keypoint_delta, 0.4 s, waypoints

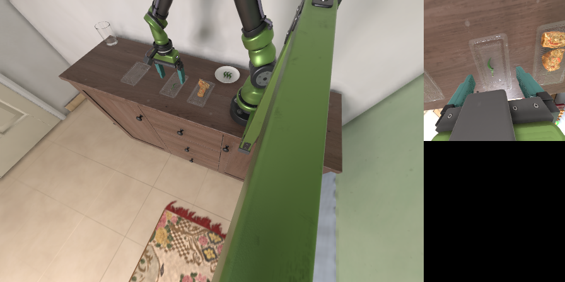R -182 461 558, 0 100 0, 93 0 -37, 94. Camera 525, 0 90 44, 100 0 0

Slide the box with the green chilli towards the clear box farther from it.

R499524500
